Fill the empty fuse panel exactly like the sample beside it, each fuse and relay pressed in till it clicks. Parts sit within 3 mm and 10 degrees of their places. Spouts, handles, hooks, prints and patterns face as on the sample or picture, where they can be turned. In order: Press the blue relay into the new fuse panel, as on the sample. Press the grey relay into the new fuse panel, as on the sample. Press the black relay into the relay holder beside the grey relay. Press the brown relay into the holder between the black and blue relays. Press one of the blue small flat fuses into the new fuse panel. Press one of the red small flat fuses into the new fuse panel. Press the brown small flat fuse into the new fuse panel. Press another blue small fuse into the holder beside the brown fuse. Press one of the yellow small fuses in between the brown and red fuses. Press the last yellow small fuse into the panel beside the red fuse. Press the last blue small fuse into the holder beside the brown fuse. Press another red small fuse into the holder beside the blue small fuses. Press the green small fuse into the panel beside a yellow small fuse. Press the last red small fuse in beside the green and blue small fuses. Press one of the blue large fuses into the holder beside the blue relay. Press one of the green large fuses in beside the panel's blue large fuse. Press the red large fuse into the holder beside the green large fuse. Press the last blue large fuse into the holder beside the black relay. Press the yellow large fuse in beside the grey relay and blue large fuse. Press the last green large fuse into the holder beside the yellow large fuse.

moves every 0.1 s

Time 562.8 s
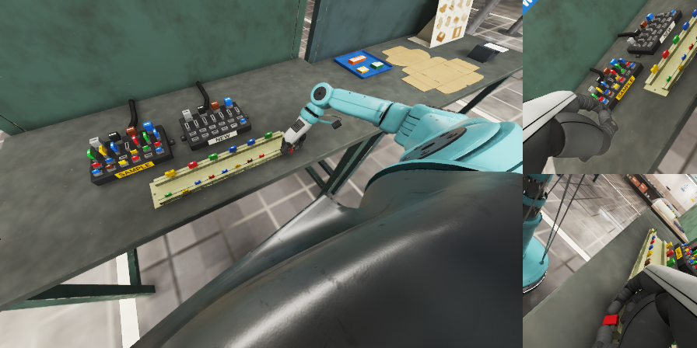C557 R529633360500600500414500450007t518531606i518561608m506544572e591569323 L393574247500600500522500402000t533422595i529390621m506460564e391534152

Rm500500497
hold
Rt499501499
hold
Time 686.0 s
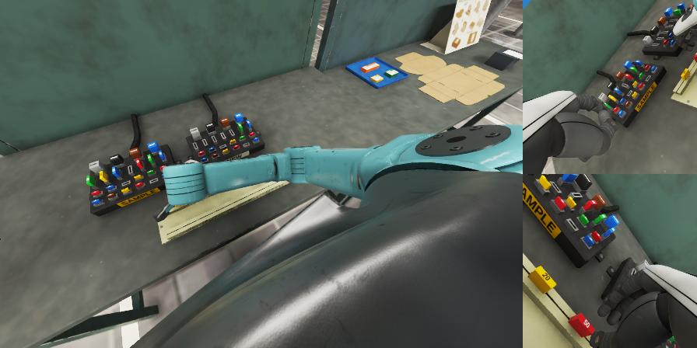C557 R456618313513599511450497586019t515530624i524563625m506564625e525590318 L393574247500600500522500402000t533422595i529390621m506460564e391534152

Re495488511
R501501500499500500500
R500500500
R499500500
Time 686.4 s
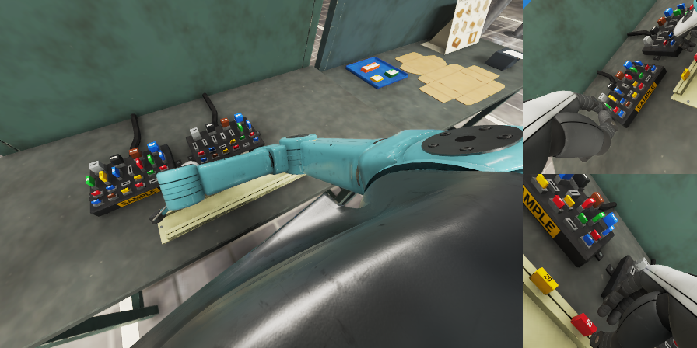C557 R456618313514598511452497587019t515530624i524563625m506564625e524587320 L393574247500600500522500402000t533422595i529390621m506460564e391534152

R496503498
R494507497499500500500
R495510497
R497511498t500503500i500498500m500498500
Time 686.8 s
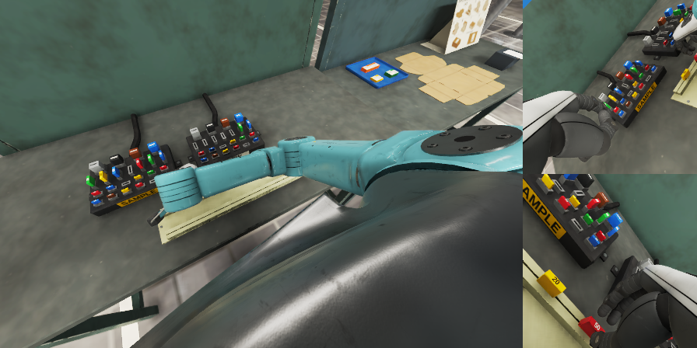C557 R454620312514599510452498588019t515530624i524563625m506564625e523588319 L393574247500600500522500402000t533422595i529390621m506460564e391534152

R498510499t500505500i500496500m500496500
R499507500t500505500
Rt500505500i500496500m500496500
Rt500505500i500496500m500496500
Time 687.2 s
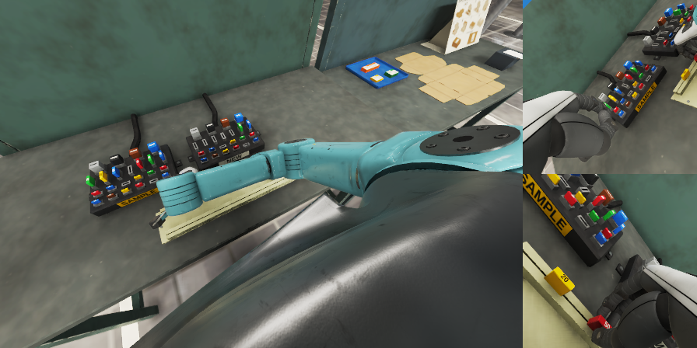C557 R453623312514599510452498587010t515535625i524559625m506560625e523589318 L393574247500600500522500402000t533422595i529390621m506460564e391534152

Rt500505500i500496500m500496500
Rt500499500m500501500
Rt500507497m500498499
R500499500t501515495i499495498m500495498
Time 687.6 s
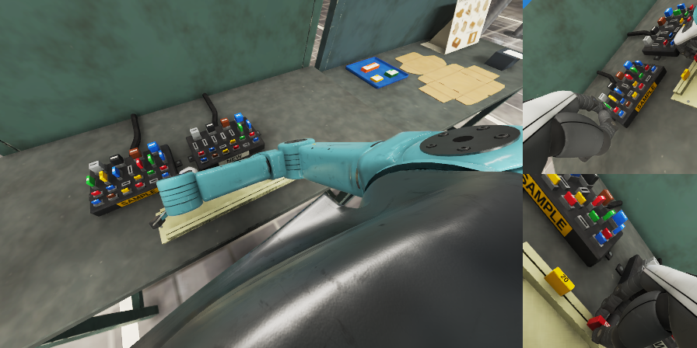C557 R453623312514599510452498587007t515535625i524557626m506558625e523589318 L393574247500600500522500402000t533422595i529390621m506460564e391534152

R500491500500499500500t502520493i498493497m499492497
R500483502500496500500t502518493m499492496
R503480509500490500500i498491497m499491496
R506482516500485500500
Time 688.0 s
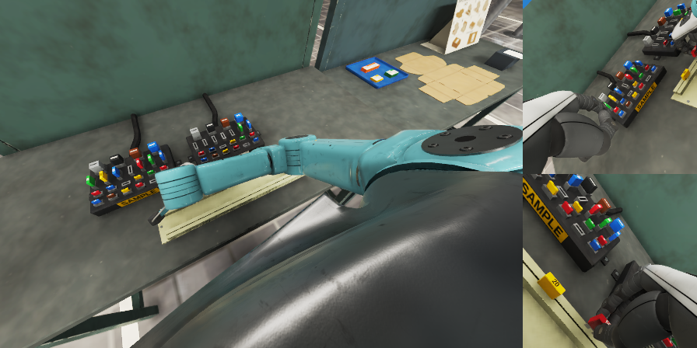C557 R454617314513599511445498584004t515539624i523558625m506558625e524587321 L393574247500600500522500402000t533422595i529390621m506460564e391534152

R507485521500483500500i499490496e525483523
R507488524500482500500
R508491525500481500500
R508493525500481500500
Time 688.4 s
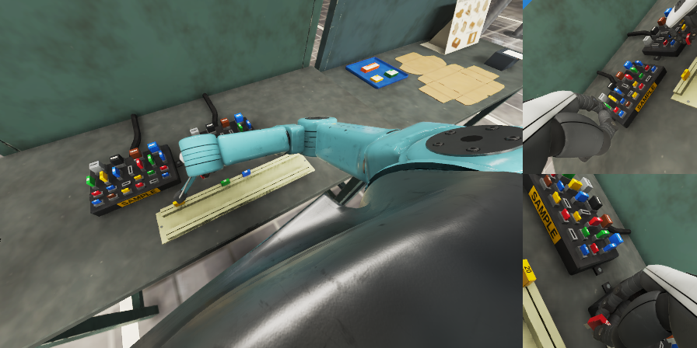C557 R457612324510598514425498566004t515538624i524557625m506557625e536580330 L393574247500600500522500402000t533422595i529390621m506460564e391534152

R508494526500482501500
R508495526500482501500
R508496527500482500500
R509496527500482500500
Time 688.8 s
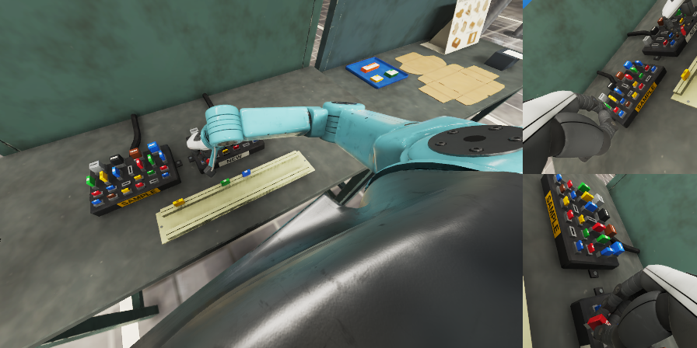C557 R460610335505598516410498543004t515538624i524557625m506557625e550573335 L393574247500600500522500402000t533422595i529390621m506460564e391534152

R509496526500482500500
R509497526500482501500
R508498527500482501500
R508498527500481500500
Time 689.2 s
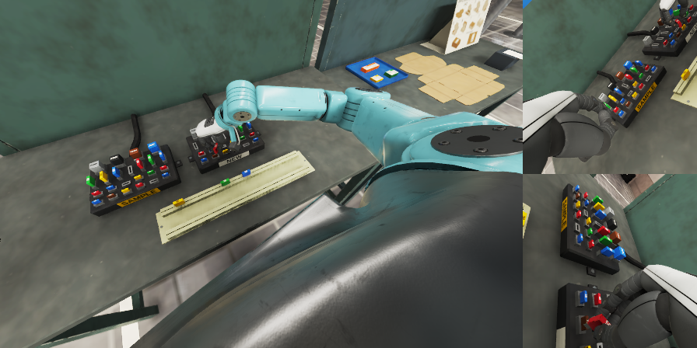C557 R463609346500599517402497517004t515538624i524557625m506557625e560567338 L393574247500600500522500402000t533422595i529390621m506460564e391534152

R508498527500481500500
R509499527500482500500
R509500527500482501500
R508500527500481501500
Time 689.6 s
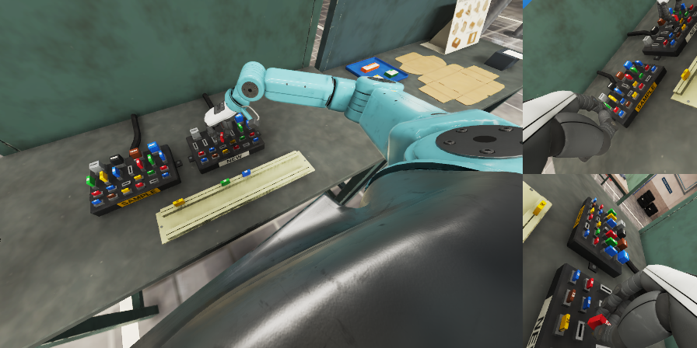C557 R467608358495599516401496490004t515538624i524557625m506557625e563562339 L393574247500600500522500402000t533422595i529390621m506460564e391534152

R508501527501481500500e494494504
R508502526501482500500
R508504526500482500500
R508506524500482500500
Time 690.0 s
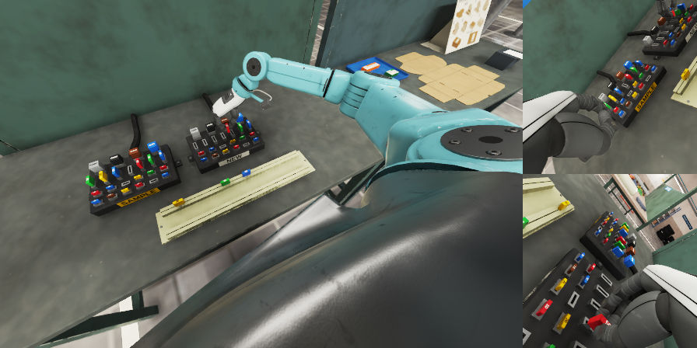C557 R470608370490598514407496464004t515538624i524557625m506557625e558561340 L393573247500600500522500402000t533422595i529390621m506460564e391534152

R505510515500487500500
R502511507501493500500
R501508502501497500500
hold
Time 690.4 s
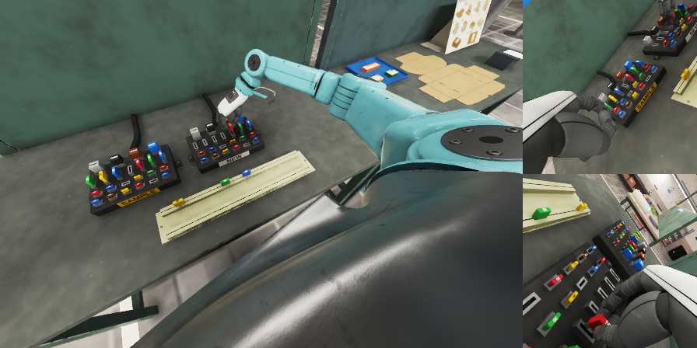C557 R472612374488598513413496452004t515538624i524557625m506557625e554562340 L393573247500600500522500402000t533422595i529390621m506460564e391534152

hold
hold
R500501500500501501500
R500501500500502501500
R500502500500502501500
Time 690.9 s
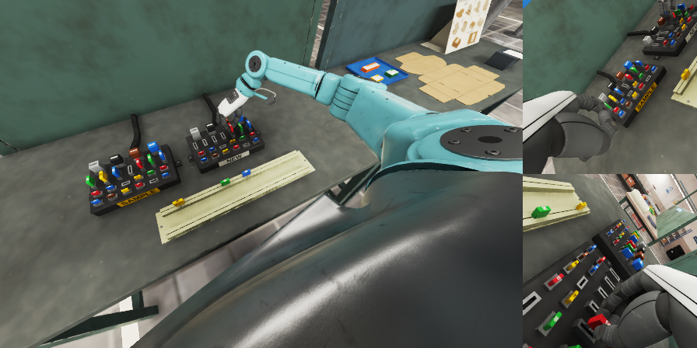C557 R472613374487598513412495452004t515538624i524557625m506557625e554562340 L393573247500600500522500402000t533422595i529390621m506460564e391534152

R500503500
R501505499
R501506499
hold
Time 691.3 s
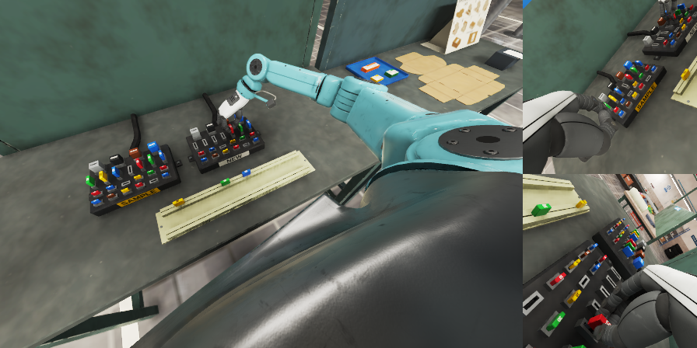C557 R472614374486598514412494454004t515538624i524557625m506557625e555563340 L393573247500600500522500402000t533422595i529390621m506460564e391534152

hold
R500503500
hold
R501503500t502520492i497489496m500490495
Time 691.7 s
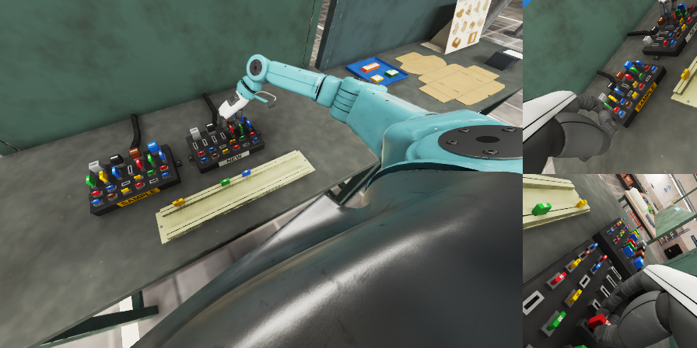C557 R472614374486598514412494454004t515538624i524557625m506557625e555563340 L393574247500600500522500402000t533422595i529390621m506460564e391534152

R501507500t504529486i497484493m499485492
R502512499t504530485
R502515499t504530485m499485492
R503517499i495484493
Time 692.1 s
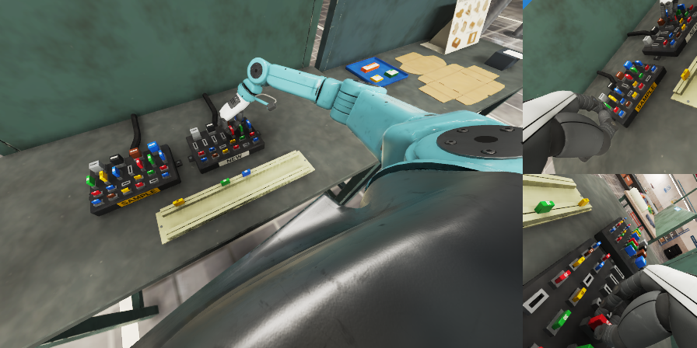C557 R472616374486598514412494454003t515539624i525556625m504557624e555565339 L393573247500600500522500402000t533422595i529390621m506460564e391534152

hold
R502513499t505531484i497486494
hold
hold
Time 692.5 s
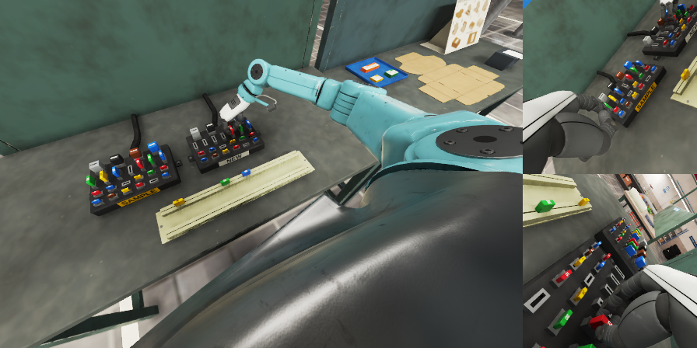C557 R472617374485598514412493454003t514539623i523556625m504557624e555565340 L393574247500600500522500402000t533422595i529390621m506460564e391534152

R502508499t504524490i498489496m501489495
R502504499t501509498i498496499m501496499
R502502499t499500500i499500500m499500500
R502500499t500499500i499501500m499501500
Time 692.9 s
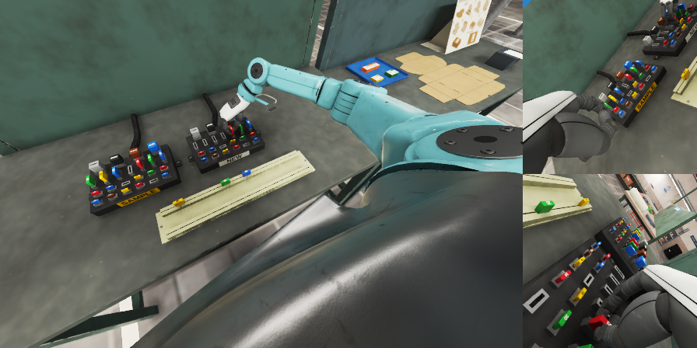C557 R472616373486598514412494454005t514538624i523557625m505558625e555564339 L393574247500600500522500402000t533422595i529390621m506460564e391534152

R501492500t500499499i500502499m499502499
R501485499500501499500t500498499i500502499m500502499
R503483494500508500500t500495500i500504500m500504500e516489501
R505489487500515500500t501494501m501504501
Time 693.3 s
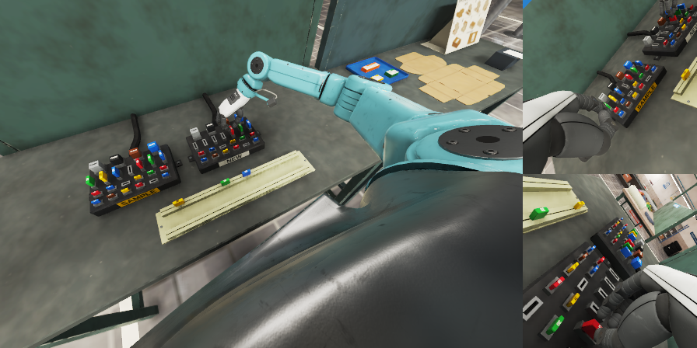C557 R473612372488598514409495458011t513535623i523560625m504561624e558562340 L393574247500600500522500402000t533422595i529390621m506460564e391534152

R506495483500519500500m502502501
R507500481500519499500
R507501481499519499500
R506501481499519500500
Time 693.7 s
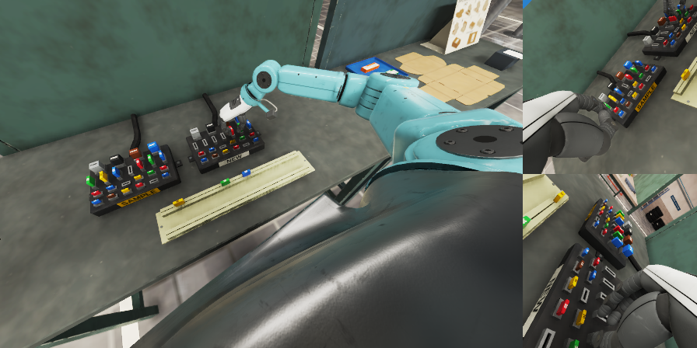C557 R476611365493598517401496485017t514531624i523563625m506563625e569560338 L393574247500600500522500402000t533422595i529390621m506460564e391534152

R507503481500519500500
R507503481500519500500
R507503482499520500500
R506504482499520500500
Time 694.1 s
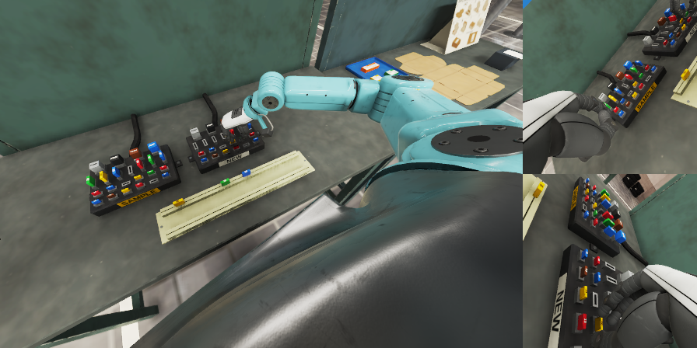C557 R479612357498598518401496513018t514531624i523563625m506563625e575560336 L393574247500600500522500402000t533422595i529390621m506460564e391534152

R506504482500519500500
R506504482500519500500
R507504482499520500500
R507504482499520500500
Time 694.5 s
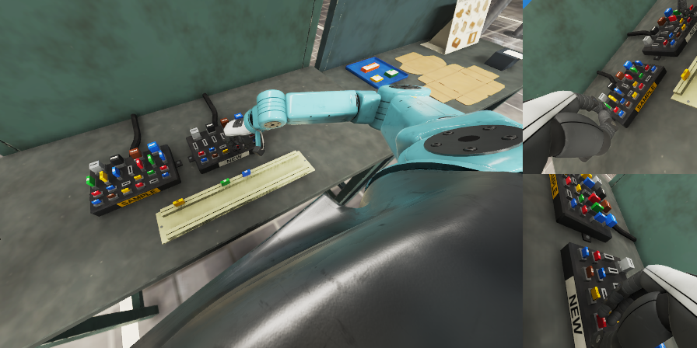C557 R482614349504598518409496541018t514531624i523563625m506563625e576564334 L393574247500600500522500402000t533422595i529390621m506460564e391534152

R506504482500519500500
R506504482500519499500
R506504482499519499500
R507505482499519500500
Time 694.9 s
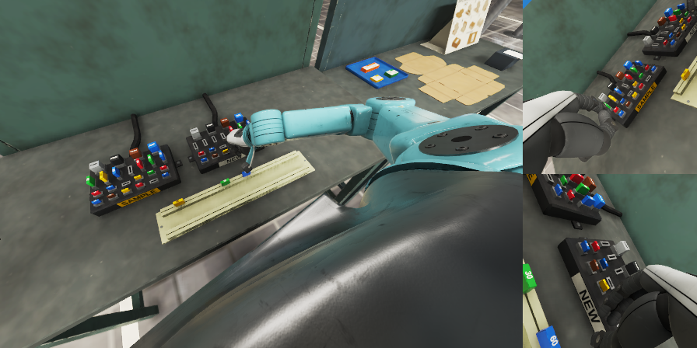C557 R485615341509598515424497565018t514531624i523563625m506563625e572571333 L393574247500600500522500402000t533422595i529390621m506460564e391534152

R507505483500519500500
R507505483500519499500e482515497
R506505484499517499500
R504504487500514499500
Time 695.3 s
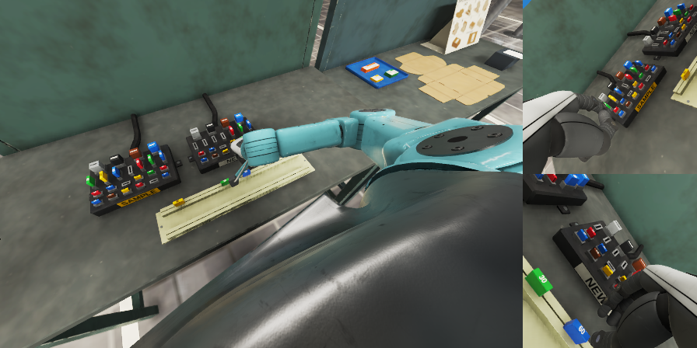C557 R488617334513599512445497584018t514531624i523563625m506563625e565577331 L393574247500600500522500402000t533422595i529390621m506460564e391534152

R503502492500509500500
R501500497500503500500
hold
hold
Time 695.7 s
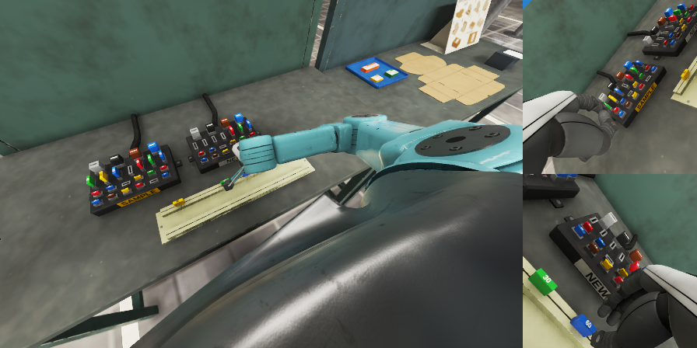C557 R489617332514598511452497588018t514531624i523563625m506563625e563579330 L393574247500600500522500402000t533422595i529390621m506460564e391534152

hold
hold
R500501500
R499501500
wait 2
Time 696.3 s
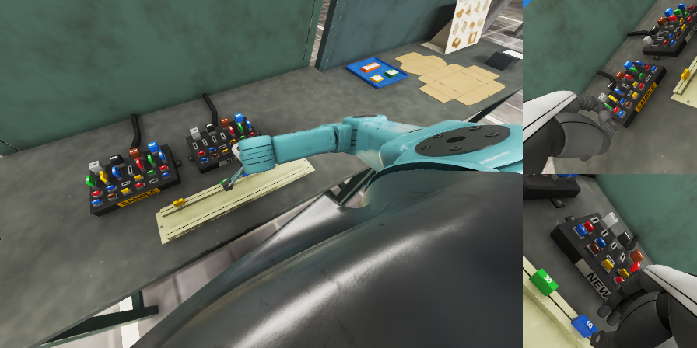C557 R489618332514598511452497587018t514531624i523563625m506563625e563580330 L393574247500600500522500402000t533422595i529390621m506460564e391534152

hold
R497503498
R495507496
R495510496
R497511498t501504500i501498500m500497500
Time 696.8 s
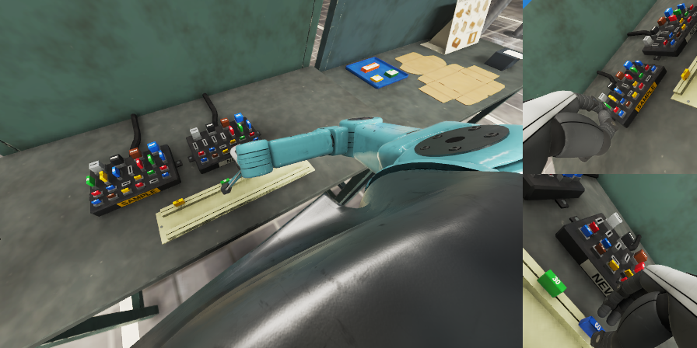C557 R488620330514598511451497587018t514531624i523563625m506563625e561581329 L393574247500600500522500402000t533422595i529390621m506460564e391534152

R499509499t501506500i501496500m500495500
R499506500i500496500m500495500
R499503500t500505500i500495500m500495500
Rt500505500i500495500m500495500
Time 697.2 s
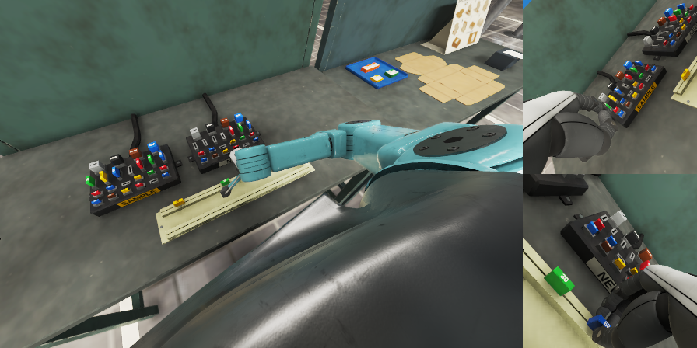C557 R487623330514598511452497587008t515536625i524559625m506558626e561582328 L393574247500600500522500402000t533422595i529390621m506460564e391534152

Rt500499500i500495500m501500500
Rt500504498i499499499m500498498
R500501500499500499500t501512496i498496498m500495497
R501500500t502519493i498494497m499491496
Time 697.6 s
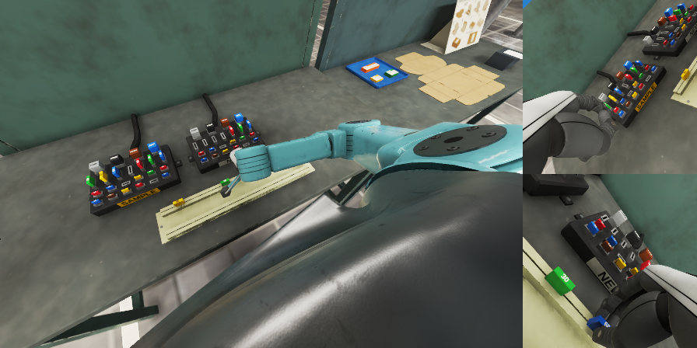C557 R487623330514598510451498587006t515536624i524557625m506557625e561582328 L393574247500600500522500402000t533422595i529390621m506460564e391534152

R500492500500499500500t502519493i499492497
R500484501501498500500i499492497m499491496
R497481504500492500500
R494482507500485500500
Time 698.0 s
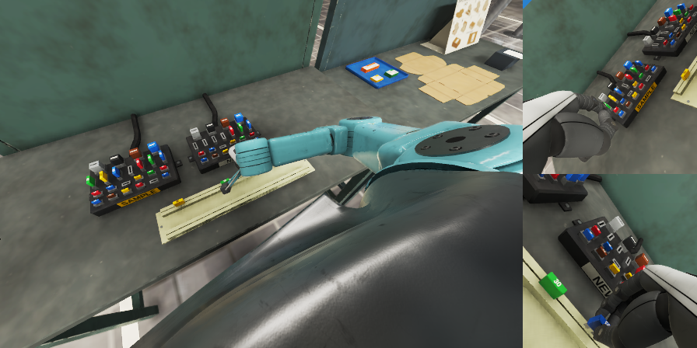C557 R486618331514598511447498585004t515538624i524557625m506556625e561580330 L393574247500600500522500402000t533422595i529390621m506460564e391534152

R491485510500482500500e510480511
R489488512500481501500
R488491514500482501500
R488493514500482500500
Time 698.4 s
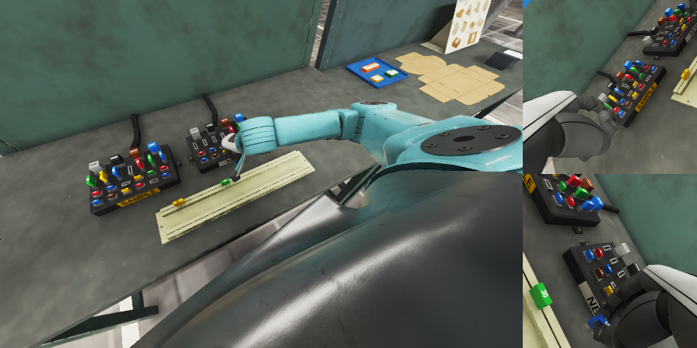C557 R482612336510598515426497567004t515538624i524557625m506556625e565572334 L393574247500600500522500402000t533422595i529390621m506460564e391534152

R488493515500482500500
R487494515500482501500
R487495516500482501500
R487496515500481500500
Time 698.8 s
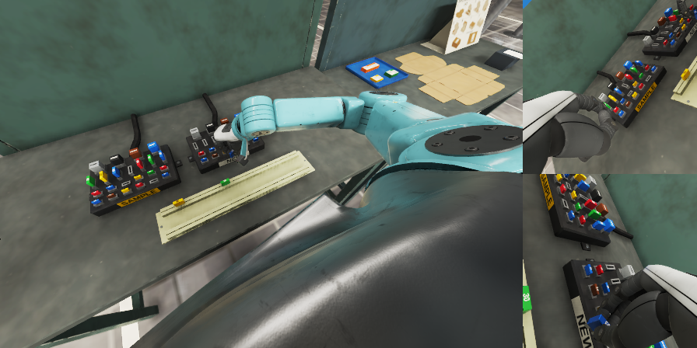C557 R476610342505598517410497544004t515538624i524557625m506556625e567568336 L393574247500600500522500402000t533422595i529390621m506460564e391534152

R487496515500481500500
R487497516500482501500
R487497516500482501500
R487498516500482501500
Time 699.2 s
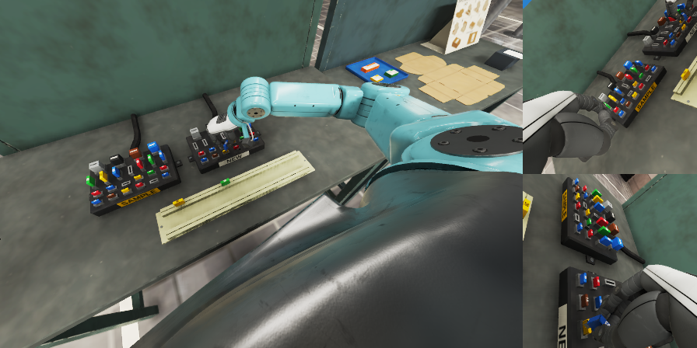C557 R470608349500598517402497518004t515538624i524557625m506556625e566564337 L393574247500600500522500402000t533422595i529390621m506460564e391534152

R486499516500482500500
R486499516500481500500
R487499516501481501500
R487500516501482501500
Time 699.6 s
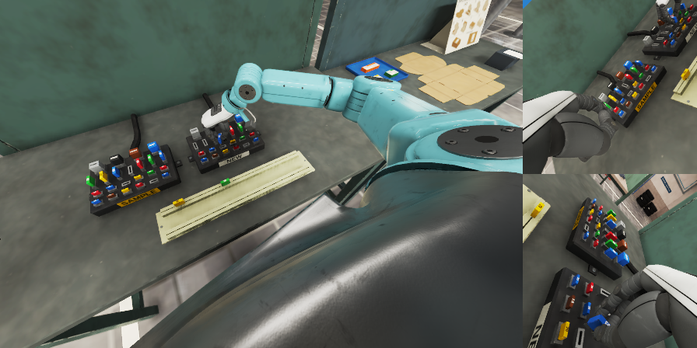C557 R464608356495598517401496491004t515538624i524557625m506556625e560562339 L393574247500600500522500402000t533422595i529390621m506460564e391534152

R487501516500482500500
R486501516500481500500
R487504515500481500500
R488506514501482500500
